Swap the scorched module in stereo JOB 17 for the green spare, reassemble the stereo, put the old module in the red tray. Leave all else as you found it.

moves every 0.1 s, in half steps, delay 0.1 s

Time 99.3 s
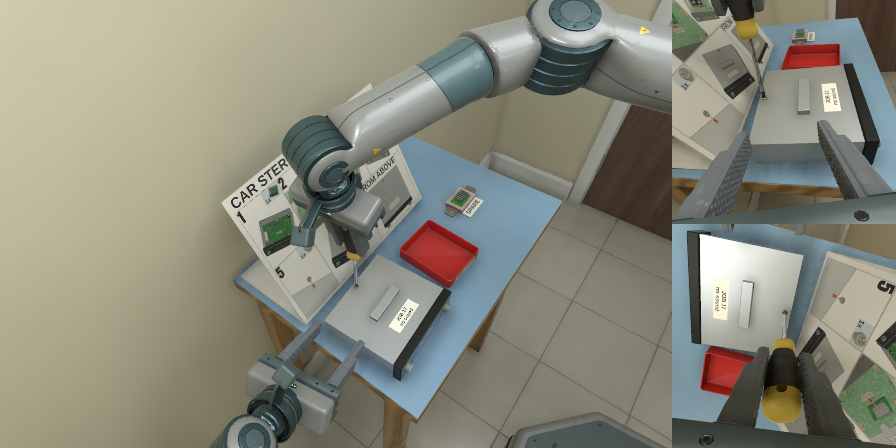C550 R497656366507597524407497536032e569578388 L489680336541547578588500453070e515661219

R506502503502342498500
R506502503502340500500
R506502503502340500500
R506502503502346500500
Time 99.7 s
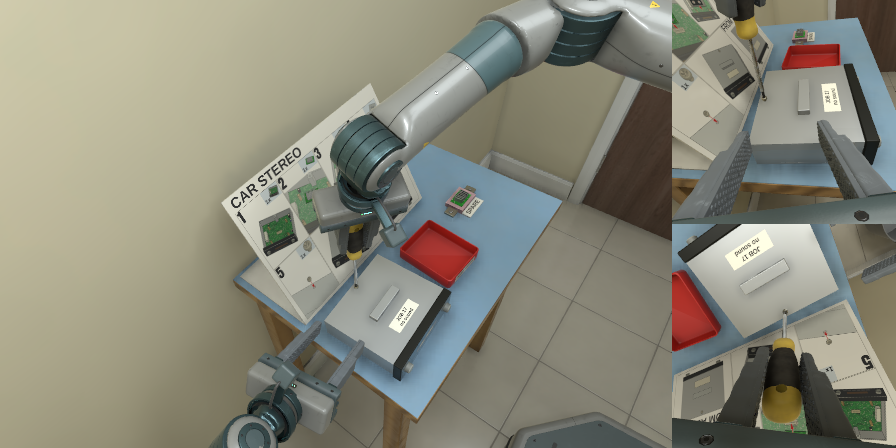C550 R497656366486597521412498452032e578577401 L489680336541547578588500453070e515661219

R506502503502354500500
R505502503502388500500
R505502503502432500500
hold
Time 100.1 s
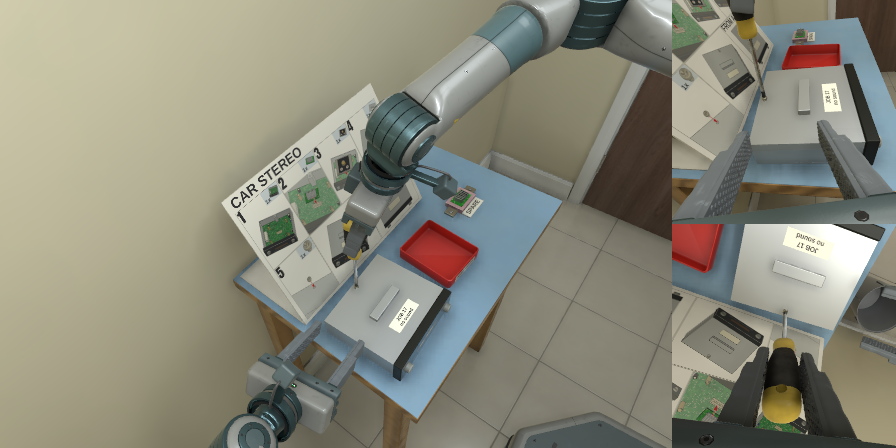C550 R498656367474596506467498406032e585579410 L489680336541547578588500453070e515661219

hold
hold
R504502501500500498500
hold
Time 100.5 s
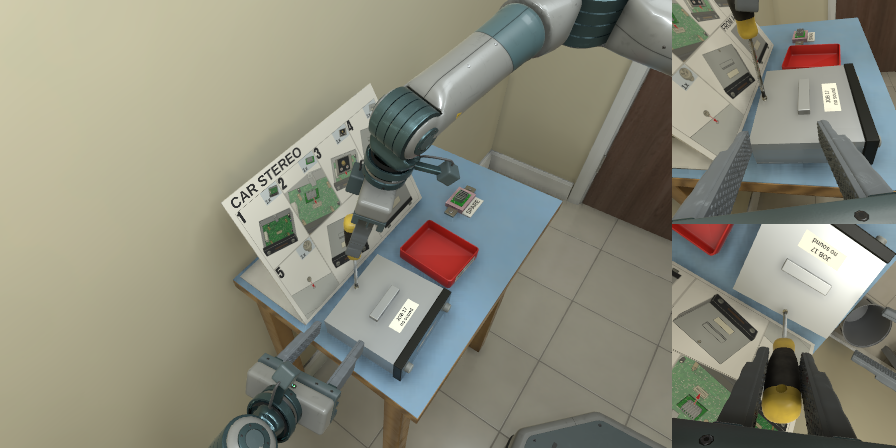C550 R498656366474596505475498403032e585580411 L489680336541547578588500453070e515661219

hold
R504490501
R504480501500508498500
R502472502500544498500
R502470500500584500500
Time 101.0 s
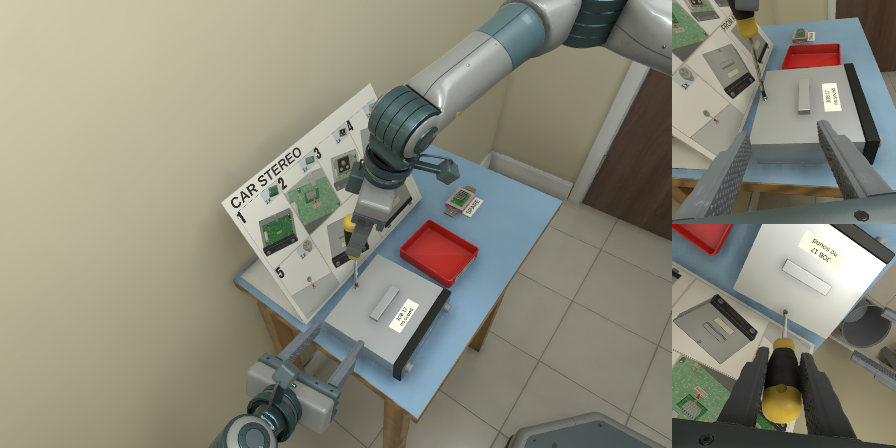C550 R498655367475597505473498404032e585578410 L489681336541547578588500453070e515661219

R501476496502618500500
R501486496502636500500
R500490498502644502500
R500494500500646502500
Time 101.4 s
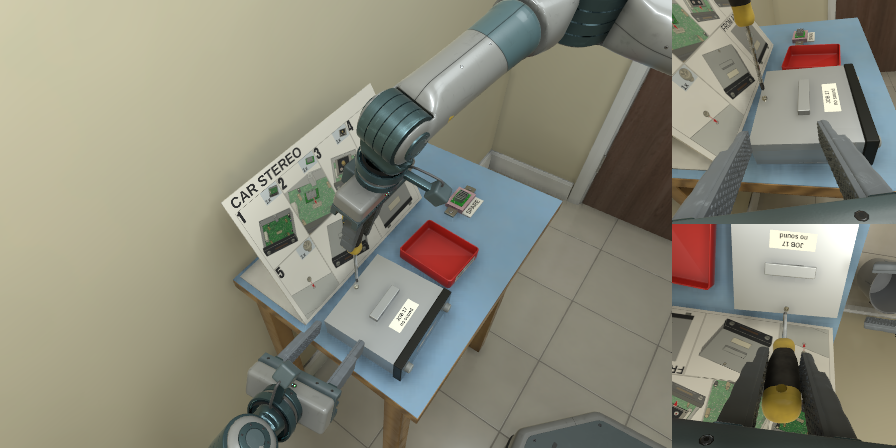C550 R497652366485597520417499444032e577575400 L489680336541547578588500453070e515661218

R500494500500648502500
R502494500500648502500
R502496500502648502500
R500496500502646502500
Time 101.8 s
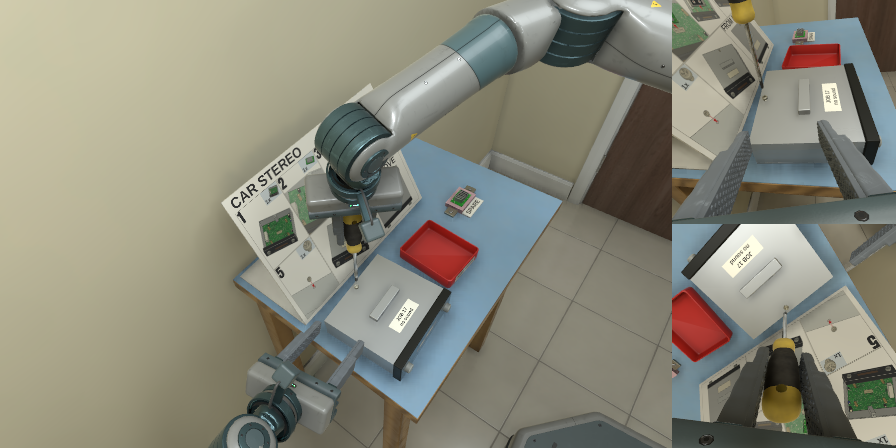C550 R497652366502597525401499512032e570576389 L489680336541547578588500453070e515661219

R500496502502646500500
R500496502502646500500
R502496502502646500500
R502494502502646502500
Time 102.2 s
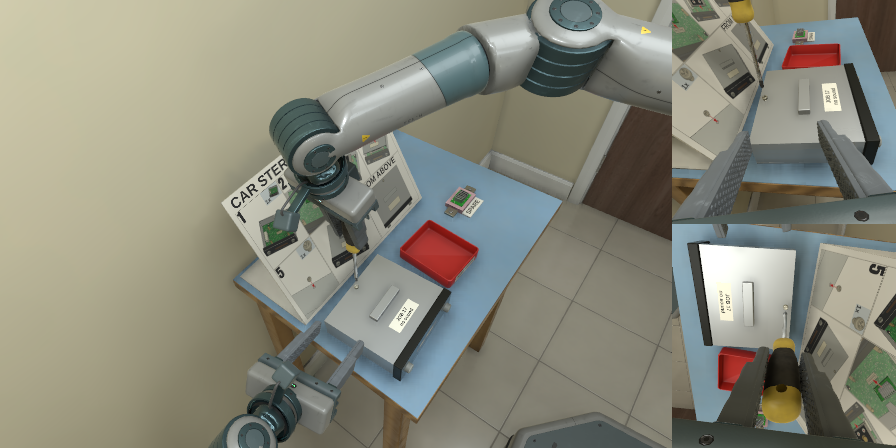C550 R496651366520597517439499579032e564580379 L489681336541547578588500453070e515661219

R504494501502646502500
R505496503502642502500
R505496503500608500500
R505496503500564500500
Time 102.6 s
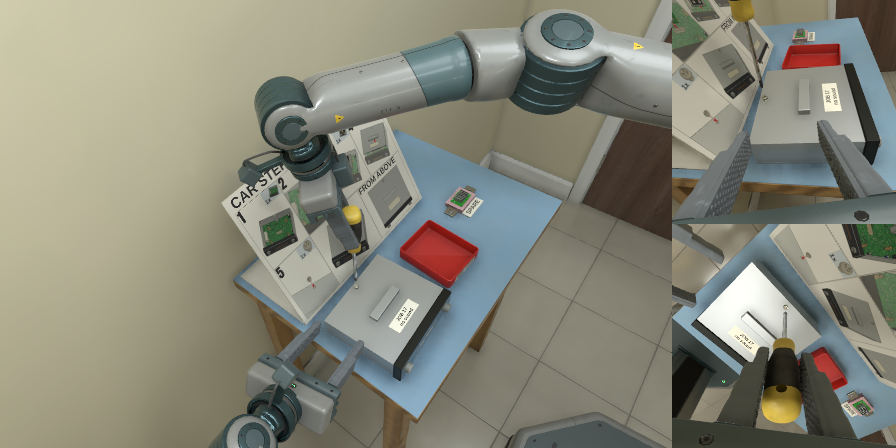C550 R496651367526597499513498599032e564583380 L489680336541547578588500453070e515661219

hold
hold
hold
hold
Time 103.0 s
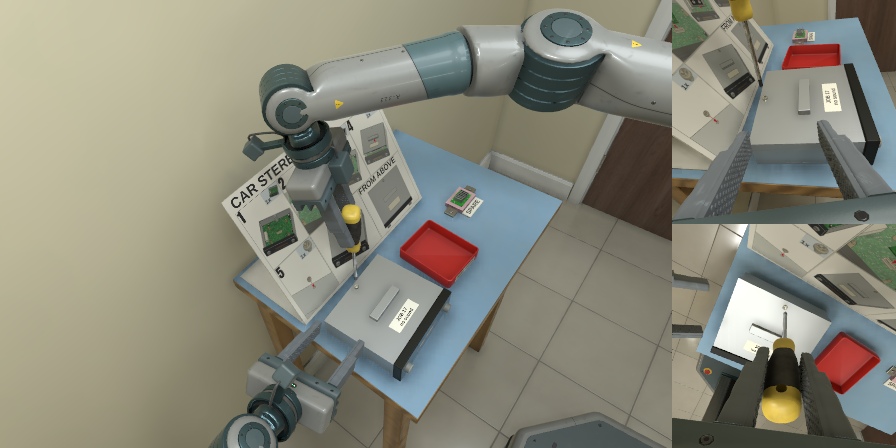C550 R496651367525597494531498595032e565583380 L489680336541547578588500453070e515661218

R504510499
R504522499
R504528499
R504526499
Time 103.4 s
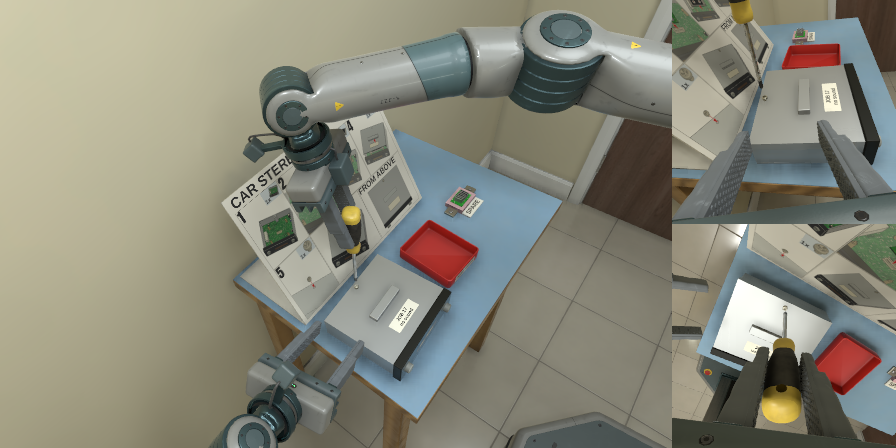C550 R496653367525597494531498595032e565585380 L489681336541547578588500453070e515661218

R504520499
R504514499500492500500
R506508499500456500500
R504504497500412500500
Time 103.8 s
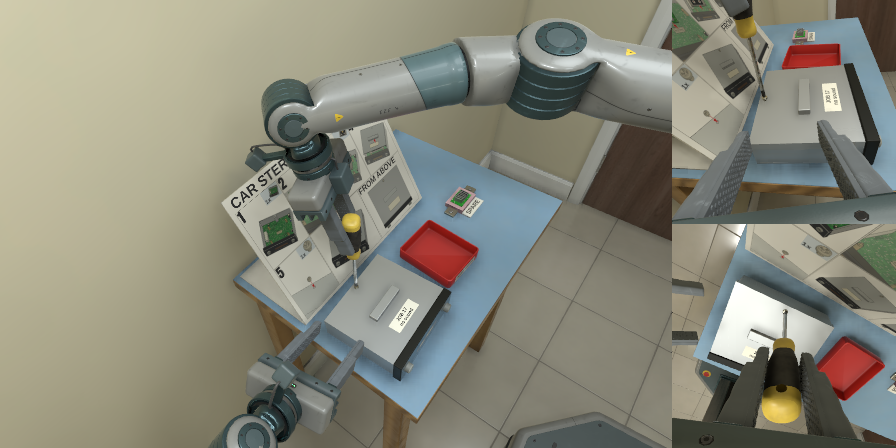C550 R496656367526596494529498596032e564586380 L489680336541547578588500453070e515661218

R505502495502378500500e490486473
R505502495502360500500
R506502497500354500500
R506502499500352498500
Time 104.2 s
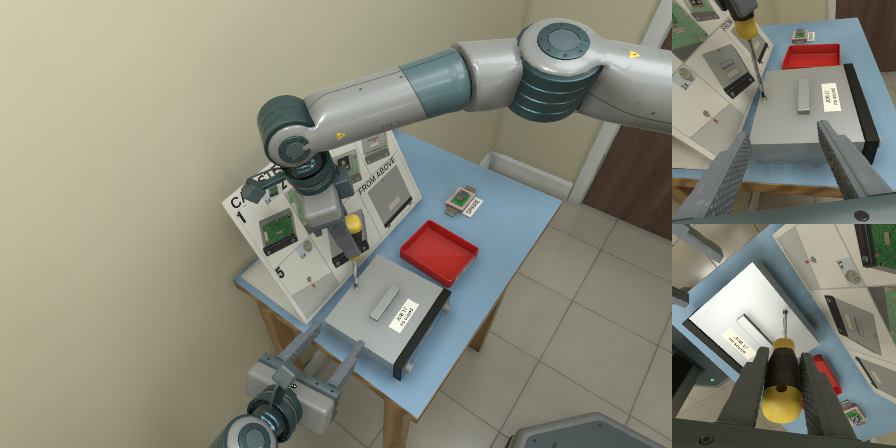C550 R496656366524596511468497595032e564583378 L489681336541547578588500453070e515662219

R506502501498352498500
R506502501500352498500
R506502501500352498500
R506502501500352500500
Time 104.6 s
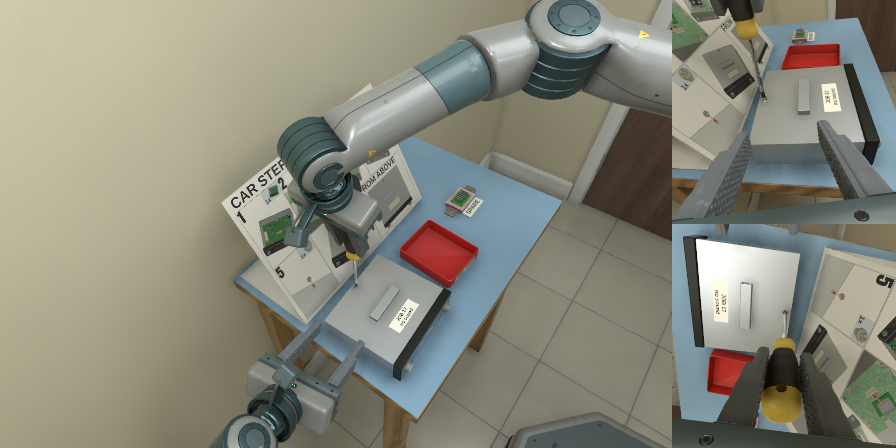C550 R497656366509596525410497543032e568578386 L489680336541547578588500453070e515662219

R506502501500352500500
R506502503500352500500
R506502503500352500500
R505502503500352500500
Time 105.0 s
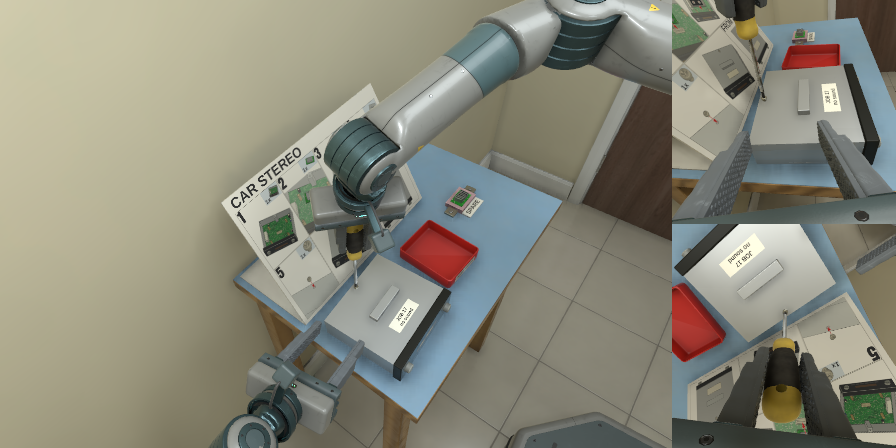C550 R497656366489597524406497465032e576576399 L489680336541547578588500453070e515662219

R504502501500354500500e554514571
R504502501502362500500
R504502501502394500500
hold
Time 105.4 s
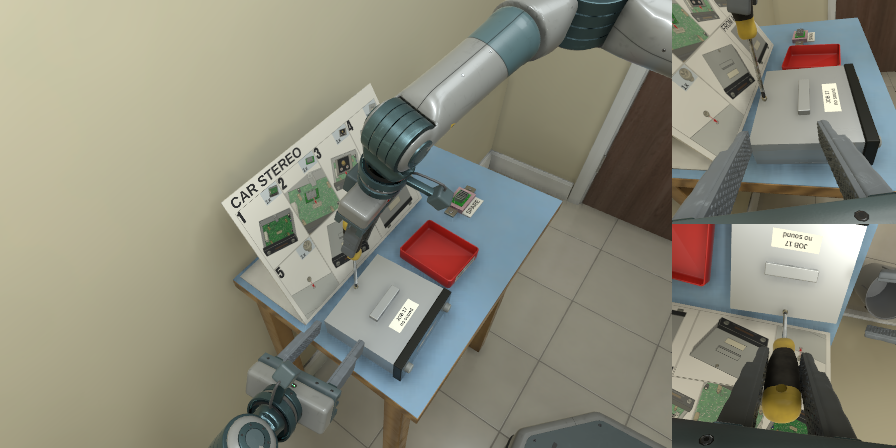C550 R497656366476597509457498410032e584578409 L489680336541547578588500453070e515661219

R504502499500470500500
hold
hold
hold
